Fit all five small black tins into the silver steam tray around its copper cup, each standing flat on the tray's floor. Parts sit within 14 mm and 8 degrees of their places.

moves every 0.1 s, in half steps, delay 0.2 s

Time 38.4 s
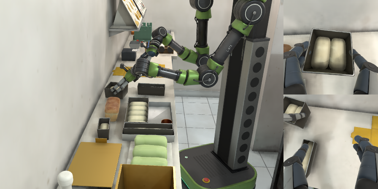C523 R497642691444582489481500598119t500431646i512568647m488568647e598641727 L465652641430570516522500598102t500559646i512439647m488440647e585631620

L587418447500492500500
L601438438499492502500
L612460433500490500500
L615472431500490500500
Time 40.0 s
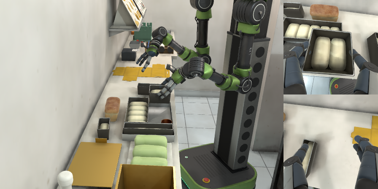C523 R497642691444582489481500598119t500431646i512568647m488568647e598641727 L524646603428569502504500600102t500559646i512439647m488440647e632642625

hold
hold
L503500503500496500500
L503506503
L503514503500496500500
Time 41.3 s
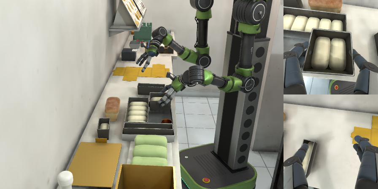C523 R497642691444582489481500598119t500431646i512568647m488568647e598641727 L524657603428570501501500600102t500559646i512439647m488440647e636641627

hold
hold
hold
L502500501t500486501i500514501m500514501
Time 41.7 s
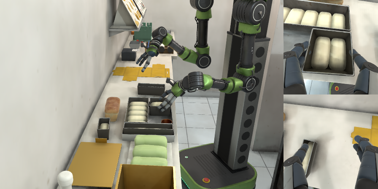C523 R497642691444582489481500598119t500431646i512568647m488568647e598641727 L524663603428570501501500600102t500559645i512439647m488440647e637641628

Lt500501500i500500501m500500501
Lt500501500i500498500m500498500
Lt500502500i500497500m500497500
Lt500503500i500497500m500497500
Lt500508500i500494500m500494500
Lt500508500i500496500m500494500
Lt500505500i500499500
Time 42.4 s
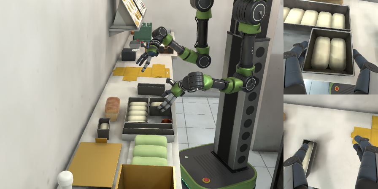C523 R497642691444582489481500598119t500431646i512568647m488568647e598641727 L524663603428570501501500600113t500564645i512434647m488434647e637641628

Lt500501500m500501500
hold
L504480500
L509446499
L511434500
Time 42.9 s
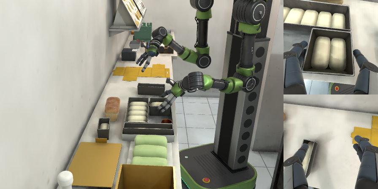C523 R497642691444582489481500598119t500431646i512568647m488568647e598641727 L524663603428570501501501600119t500569645i512433647m488433647e637641628

L508452501
L506478502
hold
hold
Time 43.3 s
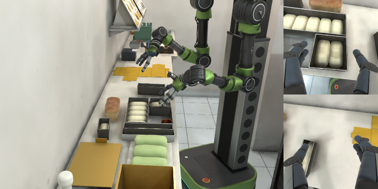C523 R497642691444582489481500598119t500431646i512568647m488568647e598641727 L526655603428570500501501600119t500569645i512433647m488433647e637641627

hold
L498482525501502498500t500495500i500504500m500504500
L495468554t500487500i500511500m500512500
L492456583500504496500i500511500
L490456602500504494500t500488500i500511500m500511500
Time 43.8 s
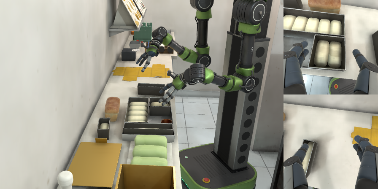C523 R497642691444582489481500598119t500431646i512568647m488568647e598641727 L525652607429570501502500600109t500564645i512437647m488437647e637641627

L490462613500506494500t500488500i500511500m500511500
L489474617500506494500t500487500i500511500m500512500
L490486619500506494500t500488500i500511500m500512500
L489494621501506492500t500488500i500511500m500512500
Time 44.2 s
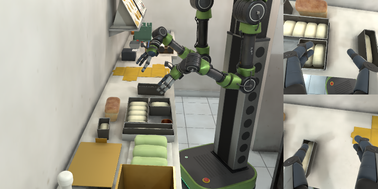C523 R497642691444582489481500598119t500431646i512568647m488568647e598641727 L524647623431573502504501600084t500550645i512449647m488450647e637641625

L489502621501506492500t500488500i500511500m500512500
L489508617500506494500t500488500i500512500m500512500
L490510602500506494500t500488500i500512500m500512500
L494510582t500488500i500512500m500512500
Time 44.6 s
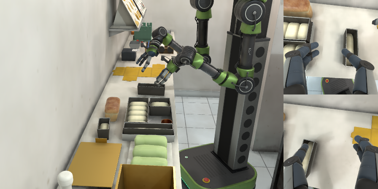C523 R497642691444582489481500598119t500431646i512568647m488568647e598641727 L521646645435576504507501600052t500534645i512464647m488465647e633642623

L498506553t500488500i500513500m500512500
Lt500493500i500513500m500512500
Lt500495500i500506500m500506500
Lt500499500m500502500
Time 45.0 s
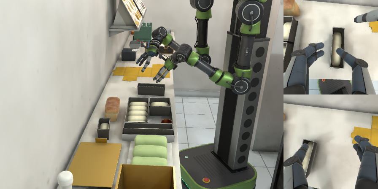C523 R497642691444582489481500598119t500431646i512568647m488568647e598641727 L520648656437577505509501600027t500522646i512476647m488477647e631642622

Lt500493498i500505498m500504498
L503500499500502500500t500498500i500503500m500502500
Lt500495498i500505498m500505498
Lt500491497i500508498m500508498
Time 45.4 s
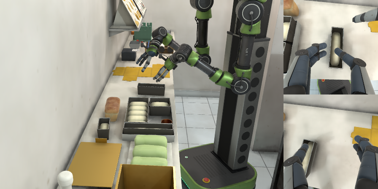C523 R497642691444582489481500598119t500431646i512568647m488568647e598641727 L520648657437577506509500600015t500516645i512484646m488484646e631642622

Lt500501501i500500501m500500501
L493510501i500498501
L480532502501500498500
L469554502m500498500
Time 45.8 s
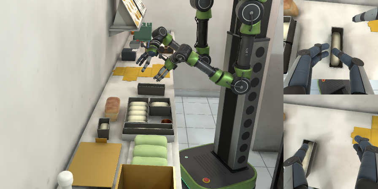C523 R497642691444582489481500598119t500431646i512568647m488568647e598641727 L521648657437577506510500600008t500513644i512487646m488487646e631642622

L469566502i500499500
L475564503
L484554502
L491538501
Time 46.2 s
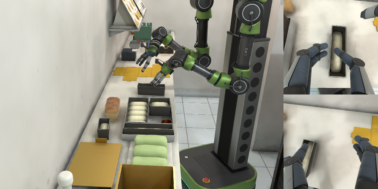C523 R497642691444582489481500598119t500431646i512568647m488568647e598641727 L515658657438578506510500600015t500517646i512484646m488484646e629642623

hold
hold
hold
hold
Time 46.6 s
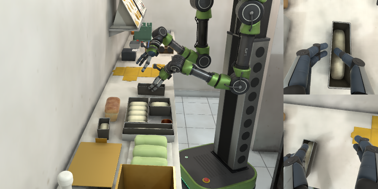C523 R497642691444582489481500598119t500431646i512568647m488568647e598641727 L514663657438578506510500600015t500517646i512484646m488484646e629642623

Lt500495500i500505500m500505500
hold
Lt500494500
Lt500494500i500505500m500505500
Lt500495500i500505500m500505500
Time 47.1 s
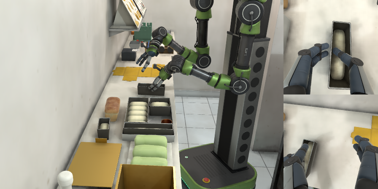C523 R497642691444582489481500598119t500431646i512568647m488568647e598641727 L514663657438578506510500600007t500513646i512488647m488488646e629642623

Li500505500m500505500
Lt500500499i500502500m500505500
Lt500490495i500507497m500506497
Lt500480489i500514493m500513493
Lt500473484i500520489m500518489
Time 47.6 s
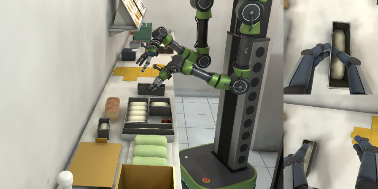C523 R497642691444582489481500598119t500431646i512568647m488568647e598641727 L514663657438578506510500600000t500509645i512492647m488493647e629642623

Lt500475485i500519490m500518490
hold
L503496497500498500500
L504482484502490501500
L506464466502480501500
L507444447502470501500
L508434432502462501500
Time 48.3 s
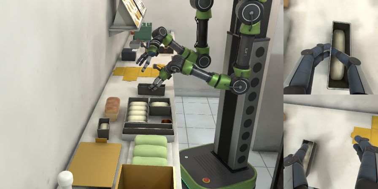C523 R497642691444582489481500598119t500431646i512568647m488568647e598641727 L514663656438578505508500600000t500507645i512493646m488493646e629642623

L510430422502456501500
L512434418502454501500
L512444418502454501500
L510454418502454501500
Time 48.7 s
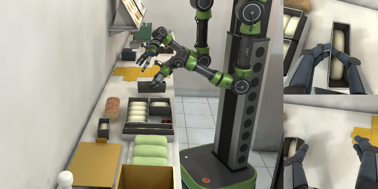C523 R497642691444582489481500598119t500431646i512568647m488568647e598641727 L514653646438578493488499599000t500507645i512493646m488493646e631642623

L509464419501454503500
L509472419501452503500
L509482419501452503500
L510488418501454503500t500477487m500519490
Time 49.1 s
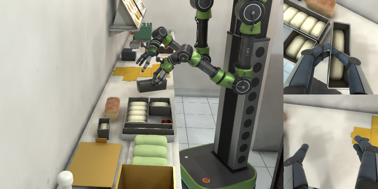C523 R497642691444582489481500598119t500431646i512568647m488568647e598641727 L516644629442578476459497591000t500507645i512493646m488493646e632642623

L510492418501454503500
L508494417501454503500
L507496419501454503500
L507498419501454503500
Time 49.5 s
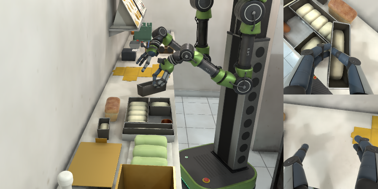C523 R497642691444582489481500598119t500431646i512568647m488568647e598641727 L517643615450578462436496576000t500507645i512493646m488493646e632642623

L509500419501454503500
L510500418501452503500
L510500418501452503500
L508500417500454504500
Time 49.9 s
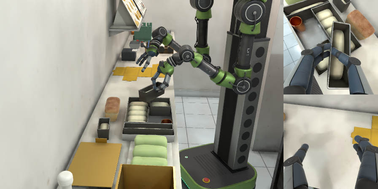C523 R497642691444582489481500598119t500431646i512568647m488568647e598641727 L518643600461578451417494556000t500507645i512493646m488493646e630642623

L507502419500454504500
L507502419498454504500
L507504419499454502500
L507504421499456502500
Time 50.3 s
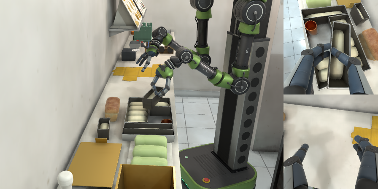C523 R497642691444582489481500598119t500431646i512568647m488568647e598641727 L520644586475578442405492531000t500507645i512493646m488493646e626642622

L507504430499460502500
L507502442498468504500
L506500464498480504500
L505498483499490502500
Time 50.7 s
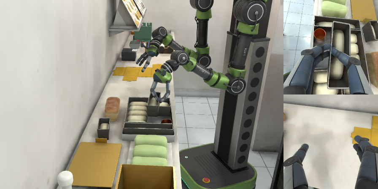C523 R497642691444582489481500598119t500431646i512568647m488568647e598641727 L520645574488578438401492509000t500507645i512493646m488493646e621641621

hold
hold
hold
hold
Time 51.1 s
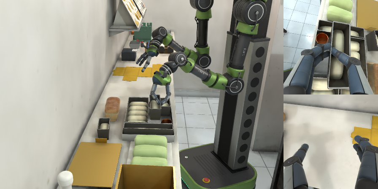C523 R497642691444582489481500598119t500431646i512568647m488568647e598641727 L521645569493577437400491500000t500507645i512493646m488493646e619641621

Lm500520489
L501500503
L499504502500502500500
L499512502500504500500
L501518503
L502528501
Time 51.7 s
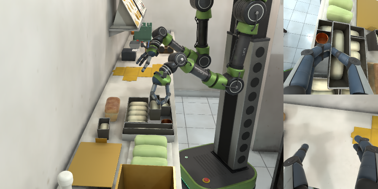C523 R497642691444582489481500598119t500431646i512568647m488568647e598641727 L521646569493577437400491501000t500507645i512493646m488493646e619641621

L502536501
L502548501
L502556501
L503556503
